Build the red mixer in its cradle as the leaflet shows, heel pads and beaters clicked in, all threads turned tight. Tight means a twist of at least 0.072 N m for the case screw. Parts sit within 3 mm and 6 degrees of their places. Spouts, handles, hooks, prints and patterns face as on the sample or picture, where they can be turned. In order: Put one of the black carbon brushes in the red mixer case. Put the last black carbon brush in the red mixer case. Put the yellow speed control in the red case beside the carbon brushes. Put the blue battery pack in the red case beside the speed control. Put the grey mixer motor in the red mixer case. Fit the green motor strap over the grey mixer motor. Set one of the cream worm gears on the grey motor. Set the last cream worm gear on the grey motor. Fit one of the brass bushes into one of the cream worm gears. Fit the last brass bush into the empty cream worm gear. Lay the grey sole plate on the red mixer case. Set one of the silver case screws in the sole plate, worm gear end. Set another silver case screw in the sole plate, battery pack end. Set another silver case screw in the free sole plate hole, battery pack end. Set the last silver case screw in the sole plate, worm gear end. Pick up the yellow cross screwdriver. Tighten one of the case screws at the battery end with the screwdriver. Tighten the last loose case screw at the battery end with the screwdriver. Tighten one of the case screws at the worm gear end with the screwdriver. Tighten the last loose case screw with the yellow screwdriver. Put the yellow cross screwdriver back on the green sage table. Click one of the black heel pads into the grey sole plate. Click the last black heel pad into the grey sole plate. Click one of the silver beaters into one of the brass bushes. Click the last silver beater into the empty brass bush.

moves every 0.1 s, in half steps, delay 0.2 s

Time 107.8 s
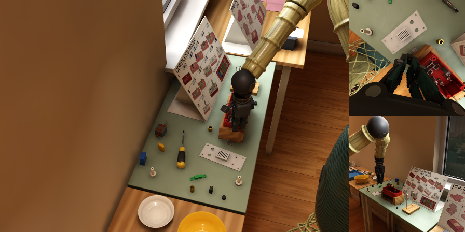C548 R550808523500600499494501600011e634693588

R506512595502546499500e553520520
R506516582502538499500e541518516
R503524554504522499500e518514511
R501528527
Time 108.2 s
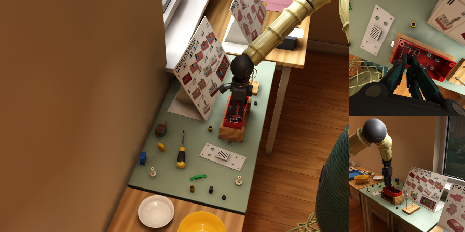C548 R551809541500600499524501597011e644696592

R499520509
hold
hold
hold
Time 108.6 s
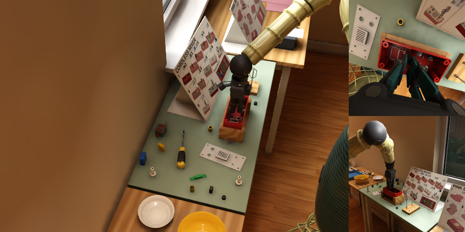C548 R552814547500600500530500595011e646699594

hold
R499502498
R497506497
R497510497
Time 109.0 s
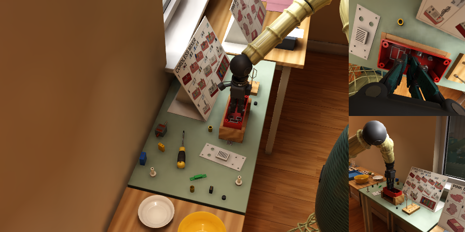C548 R552814547500600500530500595011e646699593

R495510497
R495510497499502503500
R495510497
R497510499
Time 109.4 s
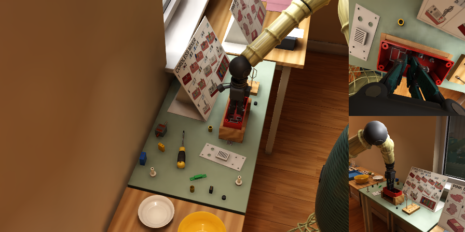C548 R551816546500600500530500595011e644699593

R497510499
R499510498
R499510498
R500510500
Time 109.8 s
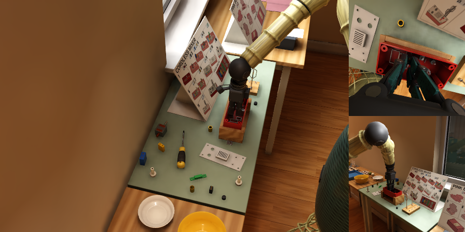C548 R550818546499600500531500595011e643700594

R500510500
R500510500
R499510498
R499510498e495508504
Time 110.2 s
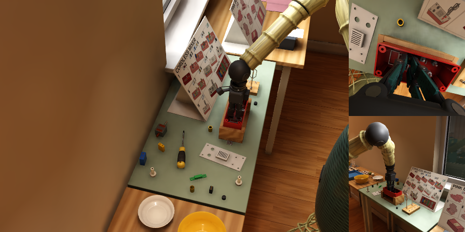C548 R550821546499600500531501595011e642700594

R500510500e495508504
R502512499e494506502
R502512499e494506500
R499512498e494506500
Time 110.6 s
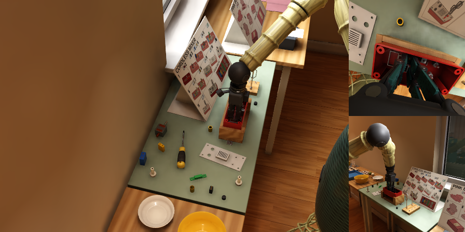C548 R550823546499600500531500595011e640702594

R499514498e492506501
R500514500e492506503
Re494506502
R500514500
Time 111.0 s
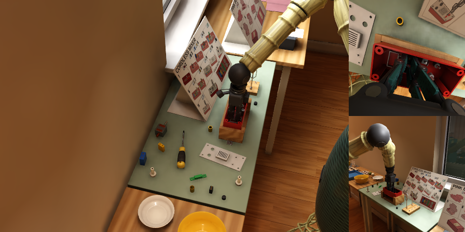C548 R550824546499600500531500595011e640702594

hold
hold
R500508500
R499502498500500500510
R499502498500500500505
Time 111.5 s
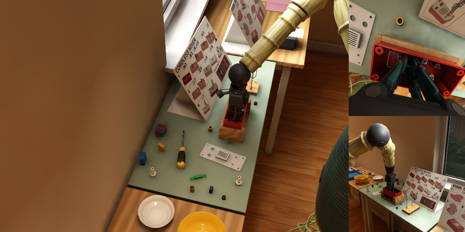C548 R550824546499600500531500595011e640702594

hold
R499498498
R499494498
R499480498
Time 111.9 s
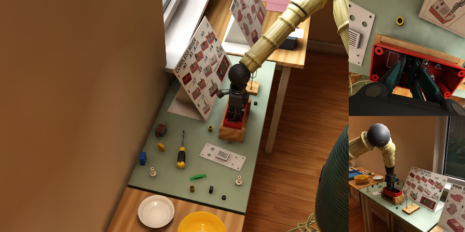C548 R550824546499600500531500595016e639702594

R499462498e521490499
R499450498e525488498
R497446491500498500500e516482492
R486456463499486496500e480476483
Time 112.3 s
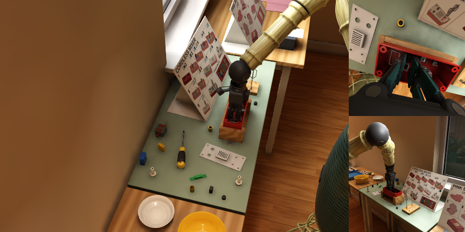C548 R550819546499600500531500595016e642700594

R473468431499472492529e439474474
R464482409498460488500e408474465
R464490402497452484500e394480459
R464494402499450484500e388486453
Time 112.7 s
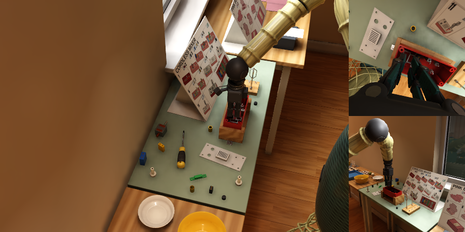C548 R546810536503600500517500599022e638695590

R463498401501448485500e383490446
R462502399501448485500e383494440
R460506399502448487500e383498431
R461510401504450486500e385502424
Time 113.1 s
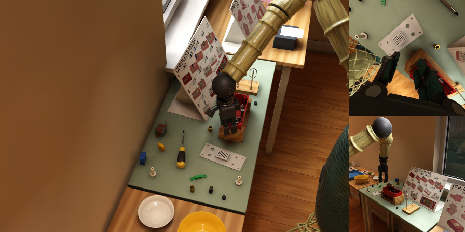C548 R539809515514599504479499598045e614692580

R462512403506450487500e389504419
R464516402506448487500e393508413
R464518402509448489500e395512406
R462524405510450491500e400518400
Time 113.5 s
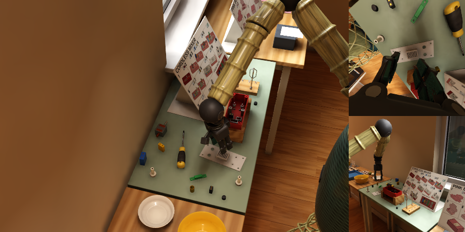C548 R531811494521597515444500583045e589691563

R466534408510450491500e407522398
R470542421510452492500e420526404
R476546439511458494500e435528416
R484544463508468497500e453526442
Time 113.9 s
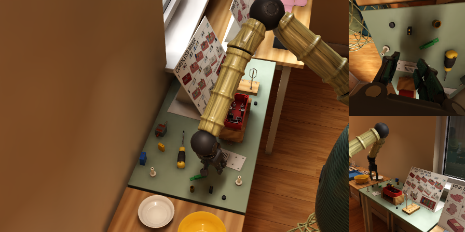C548 R523817473520593530417500556045e567695542

R492536482506478498500e472520465
R498520494502488499500
hold
hold
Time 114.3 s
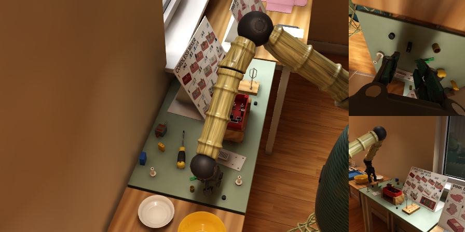C548 R520826466515590540407500536045e556701527

hold
hold
R505514503500500500480
R508526504
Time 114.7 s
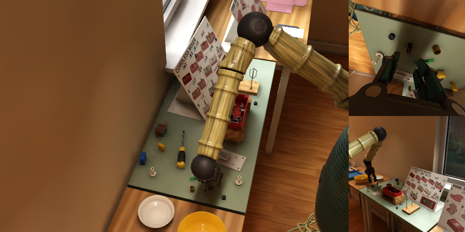C548 R520826466515591539407500536045e556701527

R506532504
R503532503
R503526501e489518497
R501518497e491514499
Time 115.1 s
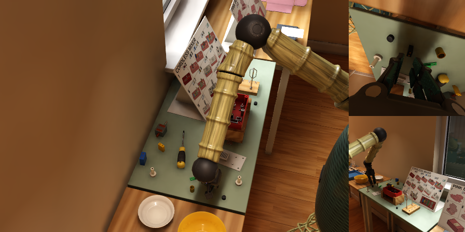C548 R521832467515591539407500536025e554703527

Re495508497
R500502500501500502481
hold
R500500500
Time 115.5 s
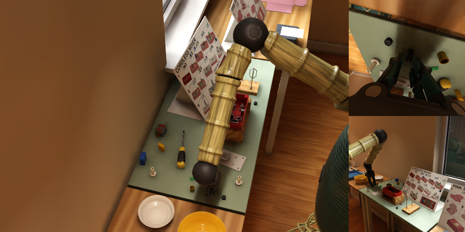C548 R521835467515591539407500536025e553706527

hold
R500496500
R500478500
R501456504500496500500e518474511
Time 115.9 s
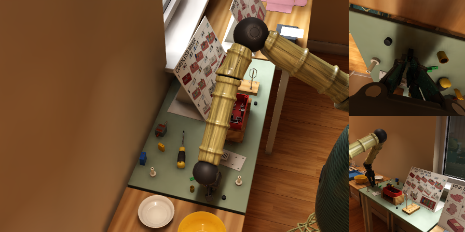C548 R521835467515591540407499536011e553705526

R508434516499480498500e535458524
R513420534499462498500e552442537
R523420556500452500500e569438557
R531428574500446500500e583444574
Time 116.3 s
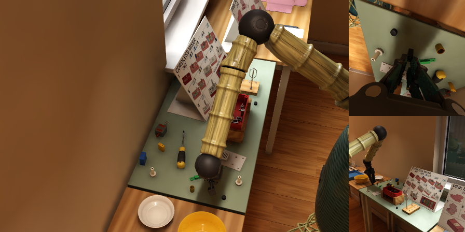C548 R522824469511591541403500526011e557700529

R534440585501444497500e593454585
R534450592501444497500e602464593
R538462595500446500500e611476600
R539470599500446500500e620486603
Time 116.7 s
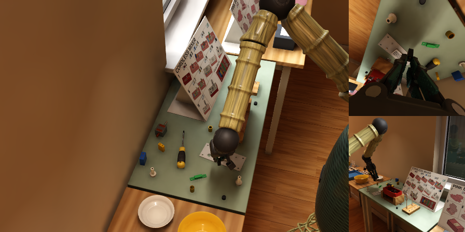C548 R528810486494591542401500486011e575688545

R541476598500446500500e629500605
R539482599502446499500e638494587
R540486601502446499500e647468555
R541488600499446498500e654452532
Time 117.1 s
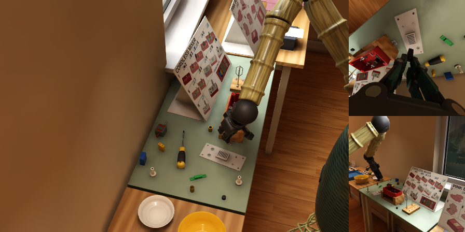C548 R536804507477591535415499447011e601685567

R540490596499446498500e655482544
R538496595500448500500e655528563
R538510597500450500500e653560569
R540518596502450499500e650576564
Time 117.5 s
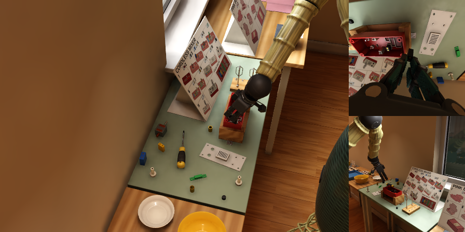C548 R545802528465591524443500418011e634679579

R530538566502464499500e593568547
R514562529e516548529
R500568506e472532518
R497554499502500499500
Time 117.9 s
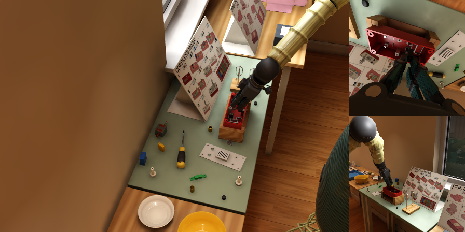C548 R552808545459591512470499405011e663694592

R504528499
R504510501
hold
R497500497
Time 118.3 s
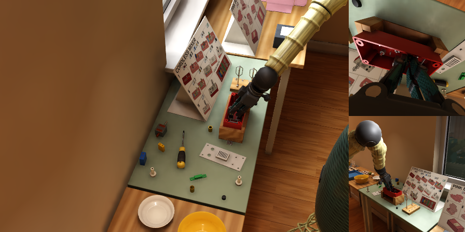C548 R552818546459590513470500405011e658700595

hold
R499500496
R494504496
R491508497
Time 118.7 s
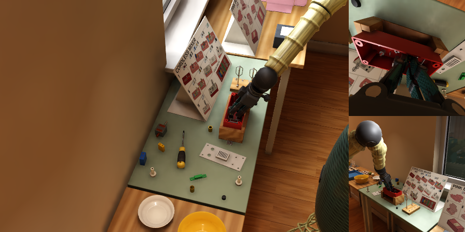C548 R552818545459591513470500405011e658700595

R493508498
R497506499
R499508498
R500512500
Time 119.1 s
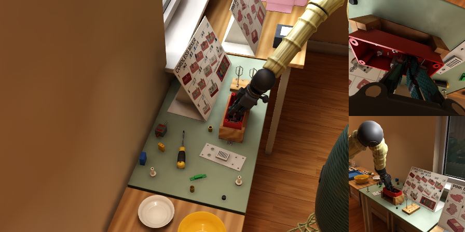C548 R550819545460591513470500405011e655700595

R498500501500500500500
R500500500
hold
hold
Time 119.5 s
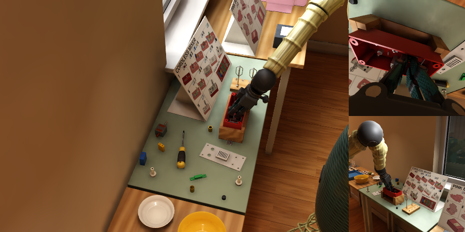C548 R550819545459590513470500405011e655700595

hold
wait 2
R500502500499500498500
R502504499
R500506500
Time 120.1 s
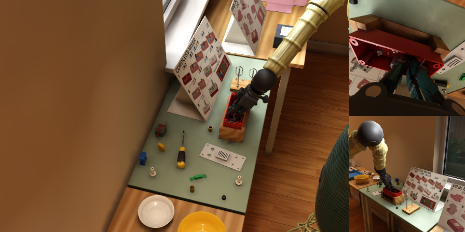C548 R551819545459590513470500405011e655700595

hold
hold
R497506499
R499506498
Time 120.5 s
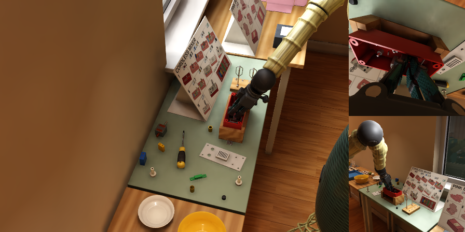C548 R551819545460591513470500405011e655699595

hold
R501506497
R503506497
R504506499
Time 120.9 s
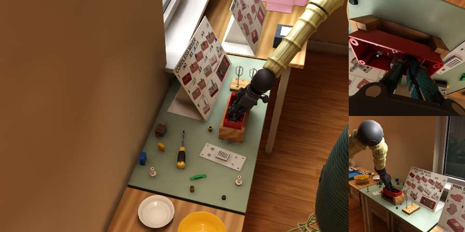C548 R551819545460591513470500405011e655699595

R503506503
R501506504
R497506505
R495506504
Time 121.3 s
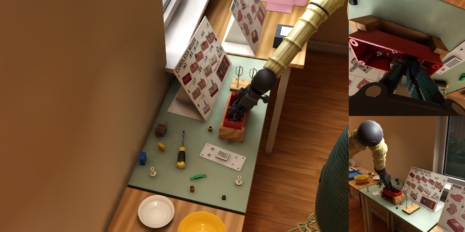C548 R551819545459591513470500405011e655699595

R494506500
R495506497
R496506495
R501506496
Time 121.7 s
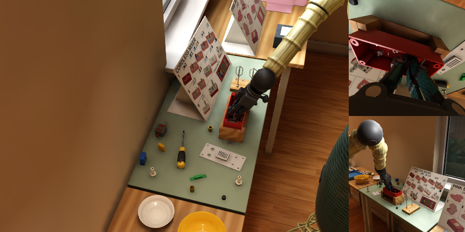C548 R551819545460591513470500405011e654699594

R505506496
hold
hold
hold
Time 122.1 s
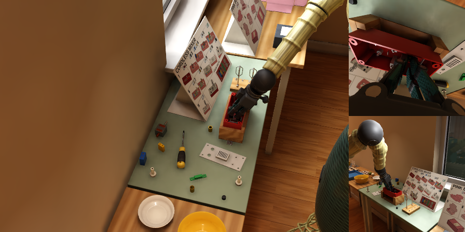C548 R551819544460591513470500405011e654699594

hold
R501502502
R499498504
hold
R499502503
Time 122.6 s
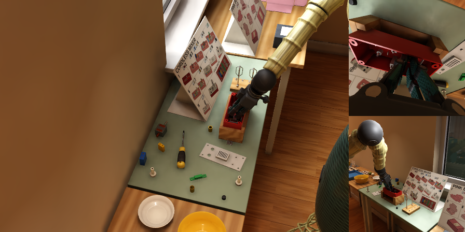C548 R551819544460591513470500405011e655699595

R500506500
R500510500
R499514498e494514506
R497512499
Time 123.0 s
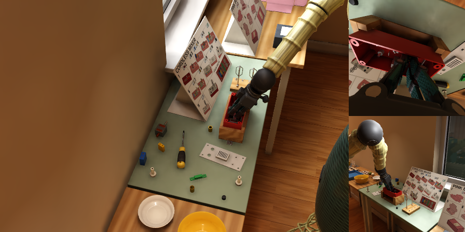C548 R551819545460591513470500405011e655699594

R499512498
R499512498
R499500498500500500500
hold
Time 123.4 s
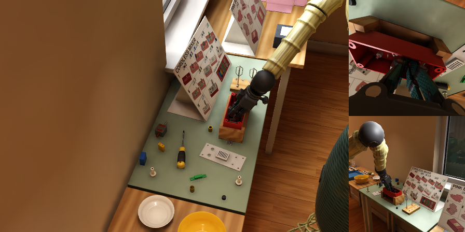C548 R551821545460591513470501405011e654700595

hold
hold
hold
hold
